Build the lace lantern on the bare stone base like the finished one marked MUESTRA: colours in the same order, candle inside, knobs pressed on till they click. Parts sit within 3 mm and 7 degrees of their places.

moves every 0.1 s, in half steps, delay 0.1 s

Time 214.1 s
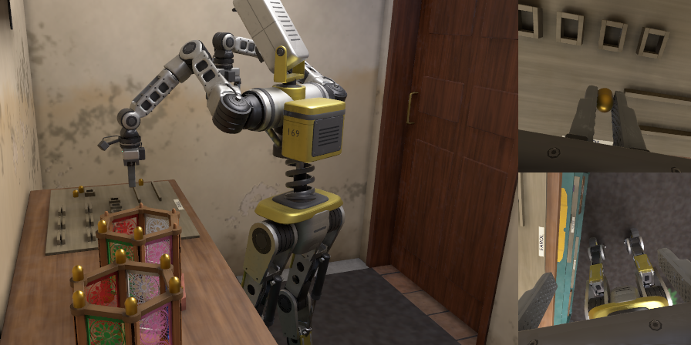C518 R470580692500600500573500568110e525540736 L401636635500600501473499596017e449533660

L537472403
L537472403e481456452
L537472403
L537472403
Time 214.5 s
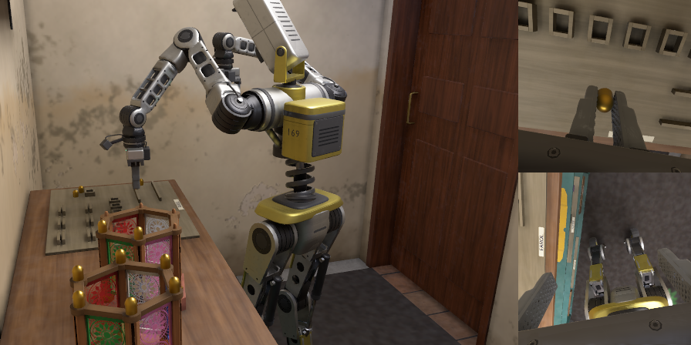C518 R470580692500600500573500568110e525540736 L411629610500600501473499596017e445523649

L538472404
L538472404
L537472403
L537474403
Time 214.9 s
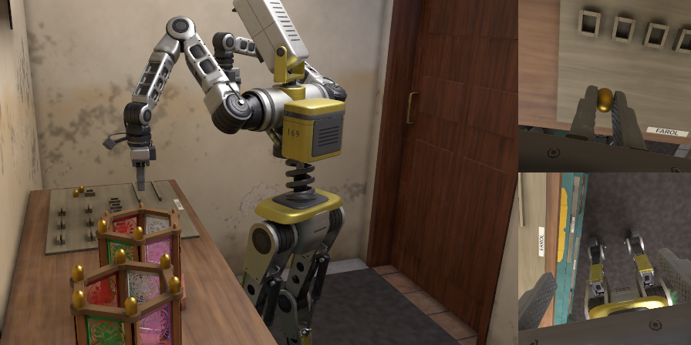C518 R470580692500600500573500568110e525540736 L418623592500600501473499596017e441516635

L537474403
L537472403
L536472402
L536472402499502501500
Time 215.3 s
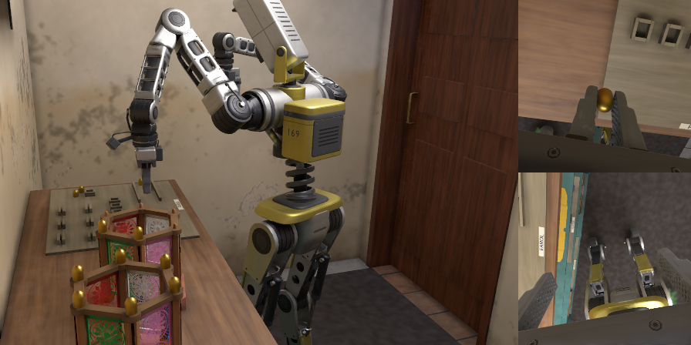C518 R470580692500600500573500568110e525540736 L427617570500600501473499596017e437511620

L536472402
L536470402
L534470400
L534472400
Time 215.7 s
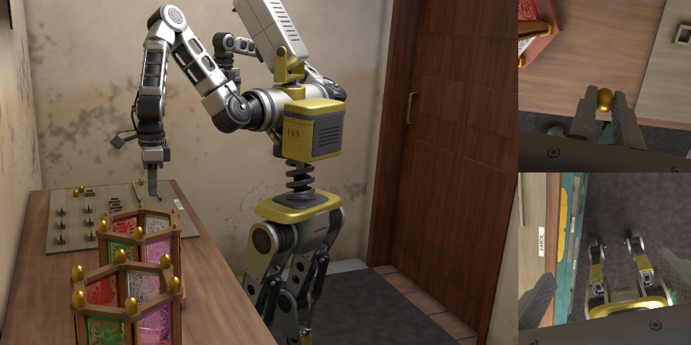C518 R470580692500600500573500568110e525540736 L436610546499600501474499596017e436510603

L536472402e490512432
L537472403e471530439
L537474403e464542437
L537476403e470546429
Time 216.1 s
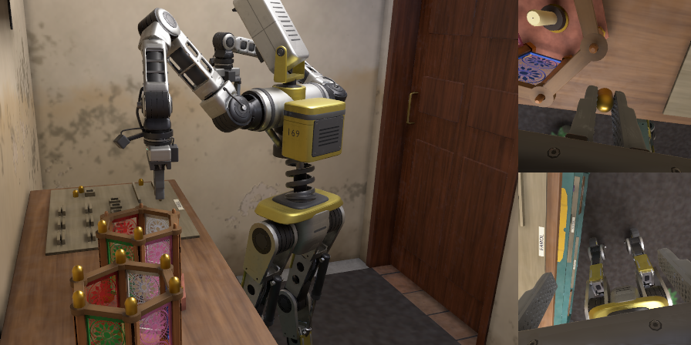C518 R470580692500600500573500568110e525540736 L444605527499600500474499596017e431515588

L538482402e473556423
L537490400e475572416
L537496403e480584413
L534500411e490586418
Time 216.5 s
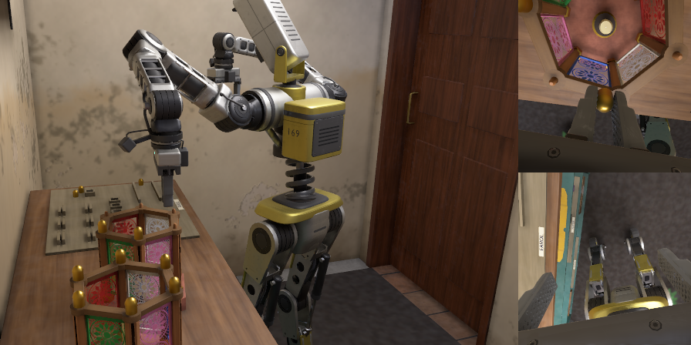C518 R470580692500600500573500568110e525540736 L452602505500600501474499596017e426530570

L524510438e495572441
L513518465e496552465
L506512486e497526486
hold
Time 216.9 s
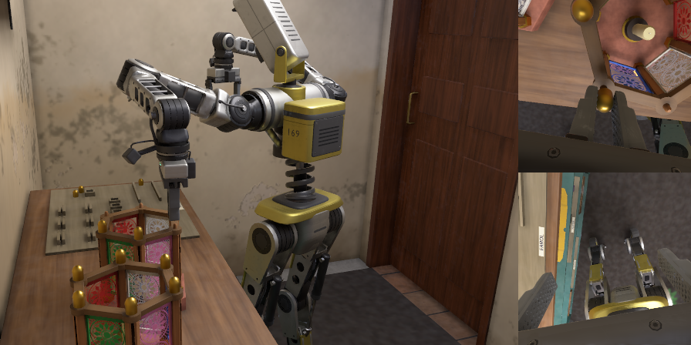C518 R470580692500600500573500568110e525540736 L456604496500600500474500597017e426542561

hold
hold
L501508501
L503518503e494512500
L503522503e492522497
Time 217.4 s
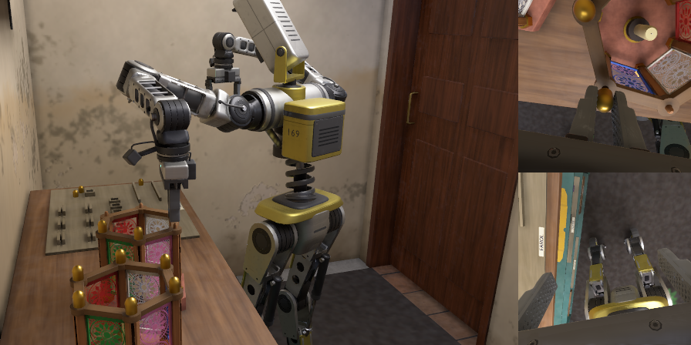C518 R470580692500600500573500568110e525540736 L456606496500600500474500597017e425543561

L501520501e493518498
hold
hold
hold
